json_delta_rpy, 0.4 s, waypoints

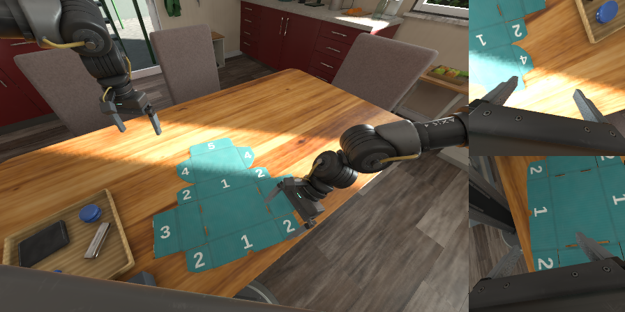R 350 -98 833, -26 48 -84, 86 51 2, 110. L 523 357 979, 0 0 -100, 0 100 0, 110. Base. Camera 128 9 1343, 66 8 -75, 11 -99 0

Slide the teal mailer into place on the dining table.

{"right": {"position": {"x": -4.5, "y": 1.0, "z": -41.1}, "rotation": {"roll": 1.2, "pitch": 2.2, "yaw": -4.5}}, "left": {"position": {"x": 0.0, "y": -0.1, "z": -0.1}}, "base": {"forward": -0.1, "left": 0.0, "turn_left": 0.0}}
